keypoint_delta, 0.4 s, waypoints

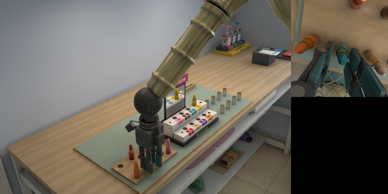R -9 612 744, 0 100 0, 69 0 72, 30. Base. Camera 1519, -2 44 90, 100 5 0

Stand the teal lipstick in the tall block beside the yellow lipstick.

R500500500521500521480500478 B500500500
